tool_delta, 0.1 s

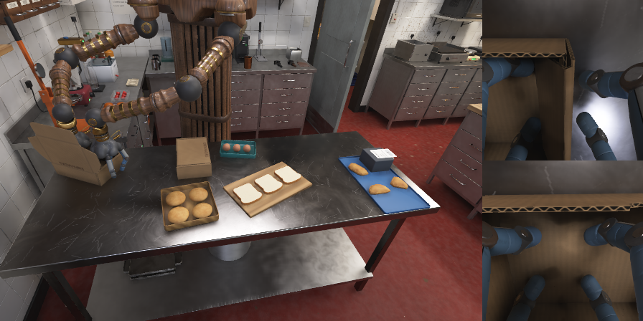R -763 822 1048, 0 100 -1, 45 -1 -89, 74, tips 0 -47 179, 47 0 179, 0 47 179, -47 0 179. L -597 816 1002, 0 100 0, 89 0 46, 73, tips 0 39 179, 59 2 180, 0 -54 180, -40 -1 179. Base. Camera 1723, 2 59 81, 100 -4 0

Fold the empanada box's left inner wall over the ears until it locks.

R501497520500500500498t500502499i498497502m500501501r497497502 L500499500500500500494t500499500i490499499m500506499r502500499 B500500500
